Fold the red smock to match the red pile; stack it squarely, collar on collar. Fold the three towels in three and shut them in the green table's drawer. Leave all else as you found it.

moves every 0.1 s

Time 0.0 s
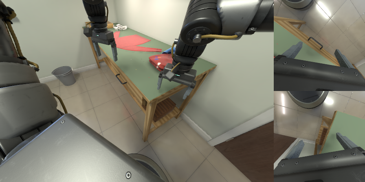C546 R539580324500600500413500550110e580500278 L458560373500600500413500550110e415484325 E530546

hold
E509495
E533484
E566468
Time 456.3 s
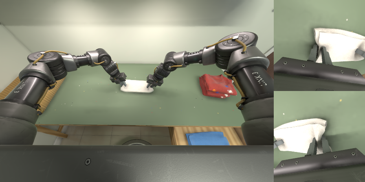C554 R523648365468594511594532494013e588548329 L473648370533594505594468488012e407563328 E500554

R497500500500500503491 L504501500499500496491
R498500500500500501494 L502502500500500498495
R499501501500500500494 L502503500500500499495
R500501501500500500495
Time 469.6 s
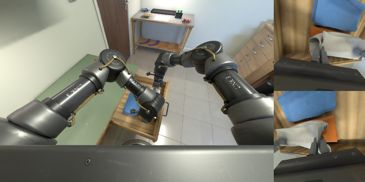C554 R533658358485594470531534589009e570557332 L516658312508594534534466588005e473560323 E500554

hold
R500503501 L500503501
R500507502 L501506501
R500510502 L501509501
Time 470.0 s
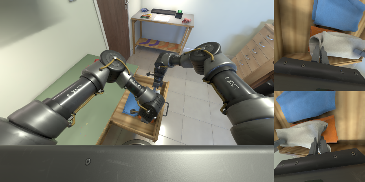C554 R533660359484594470531534589009e570558332 L517659313508594534534466588005e473561323 E500554

R501509501 L500509502500500499500
R501508501500499499500e494511499 L500509502
R501508502 L500509501e493514501
R500509502 L501508501e493517500
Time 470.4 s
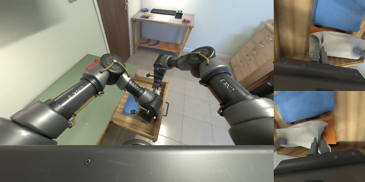C554 R534663359485594469531534589009e567562332 L517663313509594533534466588005e472565323 E500554

R501509502500500500500 L501508502e493516500
R500508502 L501508503
R501508502 L501508502
R501508502 L500508502
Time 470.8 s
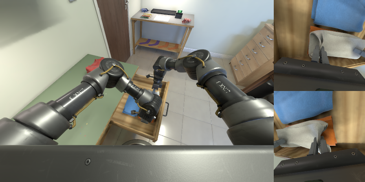C554 R534666360485594469531534589009e565565331 L517666314509594534534466588005e470570323 E500554

R501507503 L500508502
R501507503 L501508502
R500507502 L501507502
R501505501
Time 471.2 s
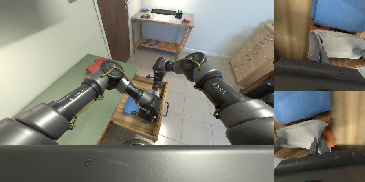C554 R534669361485594469531534589009e563568331 L517669315509594534534466588005e469572323 E500554

hold
L500500500
R500500500
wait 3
R500502501 L501503500
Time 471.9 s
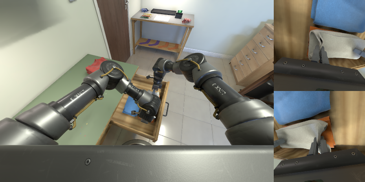C554 R534670361485594469531534589009e563568331 L517670315509594534534466588005e469572323 E500554

R500505501 L501506500e495510500
R500508501 L500507501e493515499
R500508501 L500507501e492515499
R500508501 L500508501
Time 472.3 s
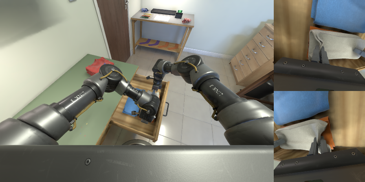C554 R535672361485594469531534589009e561571330 L518672316509594533534466588005e467577322 E500554

R500507501 L500508501
R501505501
R501502501
hold
hold
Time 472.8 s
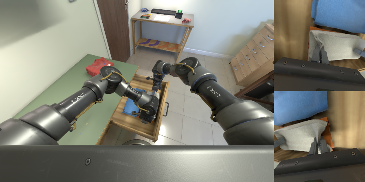C554 R535674362485594469531534589009e560573330 L518674316509594534534465588005e467579322 E500554

hold
hold
L500501500
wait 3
R501500503503500499517 L499501497497500501521
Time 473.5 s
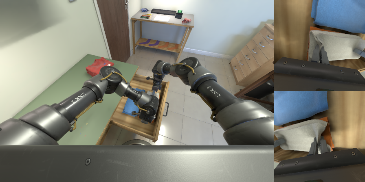C554 R535674362485594469531534589009e560573330 L518674316509594533534466588005e467579322 E500554

R502500506505500498529 L498501494494500502533
R503500509507500497500 L497500492492499502500
R503500510508500497540e509498501 L497499491492499502540
R503499510507500497540 L497499491494500502528
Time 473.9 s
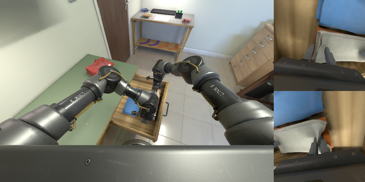C554 R536674365488597478533525591018e562571330 L517674313506597524534475591044e466579322 E500554

R503497509506500498540 L497498491495500502500
R505492512504500499526 L496493488
R505488514 L494488486
R505485515e489498501 L494485485
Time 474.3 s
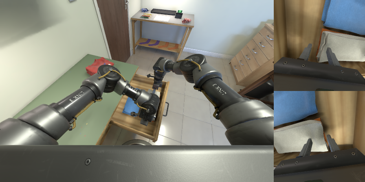C554 R538671370490598482533520592051e563570330 L515671308505598521534479592050e465578323 E500554

R504483513e489498501 L495483486
R504477511e495490502 L496477489e512474504
R503473508e500484504 L497473492e513467505
R502479505e503486503 L498480495500500501500
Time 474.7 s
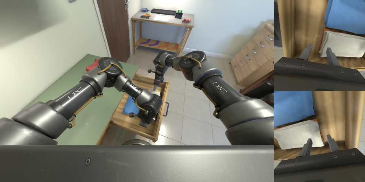C554 R539662374490598482533520592051e561566331 L513662304505598521534478591050e468569324 E500554

Re501493502 L499491497
hold
L500500501
hold
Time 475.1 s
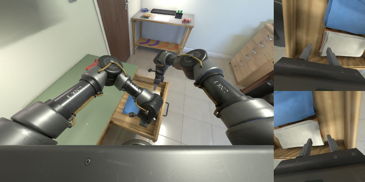C554 R539661374490598482533520592051e562565331 L513661304504598521534479592050e469567324 E500554

R502495497500502500500 L499495500499501501505e501492501
R503486494501506500500 L496485499498503502500e502477503
R505477492503509501500 L493477498497504503500e501469504
R506474491504511501500 L492474498496505504500e499470503
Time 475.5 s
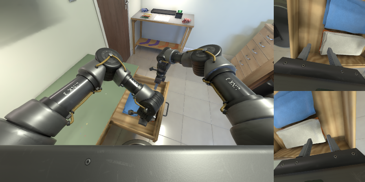C554 R541655372488598485541518589051e571560331 L511655303502598518538482591055e470560325 E500554

R507475490504511501500 L491476499496504505500
R508478489503511501500 L489477501496504504500e494475503
R509483487502512503496 L486481504498506504503
R511488485500514505500 L485483508502508504500
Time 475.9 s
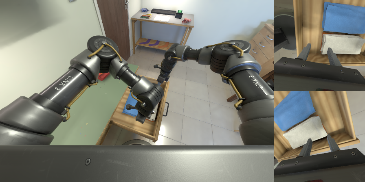C554 R544647367484598492554516583048e588554329 L507647304498599515546488588058e468550326 E500554

R512492483498516507492 L483487510504509504506e494481502
R514496481497516508500 L482489512505510503500
R515497480498516508496 L479491514505510503503e494482500
R515499480498517508500 L478492515506510503500e496478499
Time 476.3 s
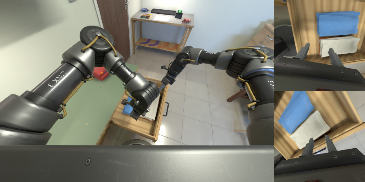C554 R549645360472596494569524569039e605556323 L500642309496597522557484580065e465543327 E500554

R515499480498517508497 L477492515506510504504e496477499
R516500479498517508500 L478492515506510504500e492482501
R516501478497516508500 L478492515505509504503e490488501
R515500479497516508500 L478493515505509503500e487490502
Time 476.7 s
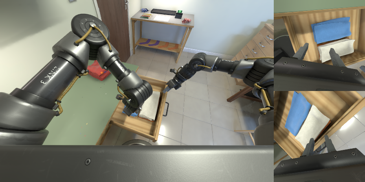C554 R555646352462592499579533551036e620560313 L491640315494595530568482571072e462536327 E500554

R515499480498516509500 L478492515505510503504
R516500480498517508500 L477492515506510503500
R516500480498517508500 L478492515506510504503
R515501480498516508500 L479493515506510504500
